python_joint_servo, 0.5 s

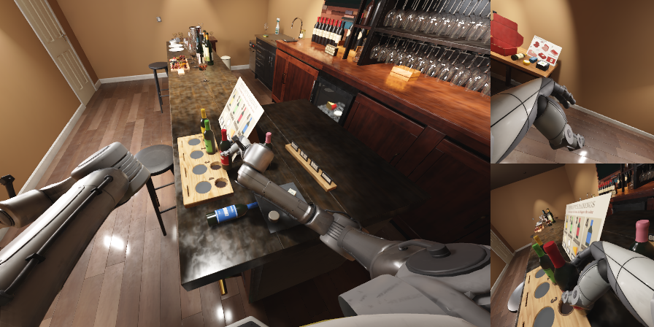R joints 25 25 -32 109 -2 -63 110, 721 -137 146, 53 62 -58, 76 -65 -1, 41, tips 14 22 134, 25 78 136, 6 79 135, -11 47 60. L joints 85 -2 132 79 -106 3 91, 687 605 120, 78 32 -54, 39 -92 1, 66, tips 12 -10 134, 25 -91 136, 6 -92 135, -11 -43 71. Torso joints 930. Base. Head -18 44. Camera 137 -26 633, 68 -23 -69, -31 -95 0
right.servo_j([0.437, 0.442, -0.551, 1.896, -0.042, -1.104, 1.912])
right.gripper.move(0.041)
right.move_thumb(0.014, 0.022, 0.134)
right.move_index(0.025, 0.078, 0.136)
right.move_middle(0.006, 0.079, 0.135)
right.move_ring(-0.011, 0.047, 0.060)
left.servo_j([1.490, -0.034, 2.306, 1.379, -1.858, 0.049, 1.588])
left.gripper.move(0.066)
left.move_thumb(0.012, -0.010, 0.134)
left.move_index(0.025, -0.091, 0.136)
left.move_middle(0.006, -0.092, 0.135)
left.move_ring(-0.011, -0.043, 0.071)
torso.move(0.930)
base.move(0.000, 0.000, 0.000)
head.move(-0.320, 0.763)

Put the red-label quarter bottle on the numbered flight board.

right.servo_j([0.542, 0.304, -0.588, 1.732, -0.168, -1.159, 1.988])
right.gripper.move(0.026)
right.move_thumb(0.016, 0.060, 0.121)
right.move_index(0.024, 0.058, 0.129)
right.move_middle(0.006, 0.060, 0.128)
left.servo_j([1.493, -0.033, 2.313, 1.382, -1.860, 0.056, 1.586])
left.move_index(0.025, -0.092, 0.136)
torso.move(0.931)
